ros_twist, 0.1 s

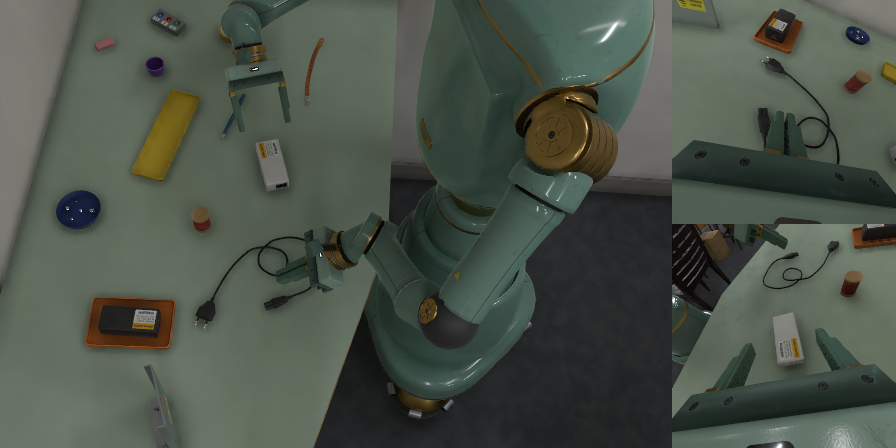R 405 -222 100, -1 80 -61, 100 1 -1, 85. L 438 113 62, 79 -11 -61, -12 -99 2, 3. Base. Camera 546 823 1551, -14 -47 -87, -97 24 2

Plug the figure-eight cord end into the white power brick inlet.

right_twist: {linear: {x: 0.000, y: 0.000, z: 0.000}, angular: {x: 0.00, y: 0.00, z: 0.00}}
right_gripper: {position: 0.085}
left_twist: {linear: {x: 0.001, y: 0.015, z: -0.016}, angular: {x: 0.00, y: 0.00, z: 0.17}}
left_gripper: {position: 0.034}
cmd_vel: {linear: {x: 0.000, y: 0.000}, angular: {z: 0.00}}
